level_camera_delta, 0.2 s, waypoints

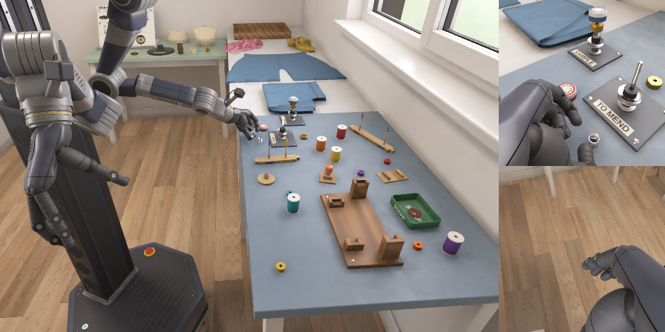R -238 336 373, 56 83 -3, -51 32 -80, 96, tips 15 -12 123, 21 106 124, 4 106 125, -13 107 122, -28 104 102. L 21 566 1003, 56 81 -18, -30 0 -95, 12, tips 17 -28 107, 17 -66 108, 6 -43 74, -10 -40 66, -21 -39 60. Base. Camera 591, -1 57 82, 100 1 0

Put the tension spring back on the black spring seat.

R500500500 L516523495500500500498t500499499i501503499m500500500r500500501l500500500 B500500500
